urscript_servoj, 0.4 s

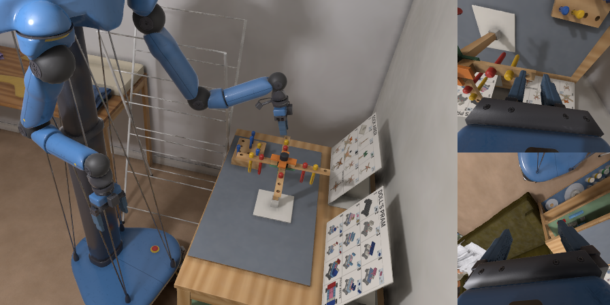R joints 8 -40 136 0 -88 0, 225 -236 973, 14 -2 -99, 14 99 0, 94. L joints 27 24 90 4 -100 -12, 573 450 1069, 27 6 -96, -24 97 -1, 33. Torso joints 835. Base. Camera 927 -877 2004, -32 71 -63, 88 46 7
servoj([0.1371, -0.6970, 2.3751, -0.0015, -1.5401, 0.0044]) # right
rq_move(0) # right
servoj([0.4727, 0.4267, 1.5776, 0.0733, -1.7377, -0.2033]) # left
rq_move(167) # left
set_torso([0.835])
set_base([0.000, 0.000, 0.0000])

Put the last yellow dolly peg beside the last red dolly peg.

servoj([0.6173, 0.3093, 1.5923, 0.0912, -1.6821, -0.3504]) # left
set_base([0.000, 0.000, 0.0001])
